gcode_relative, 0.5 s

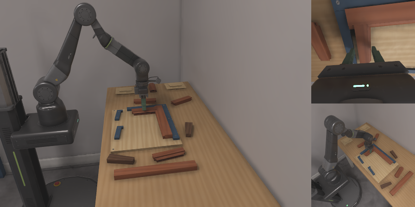R 555 -14 55, 0 0 -100, 0 -100 0, 52. Base. Camera 465 -1267 655, 11 90 -43, 99 -14 -3

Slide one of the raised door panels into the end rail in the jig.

G91 G1 X-31.7 Y98.7 Z28.1 A0.3 B-4.4 C-0.6 S83.3
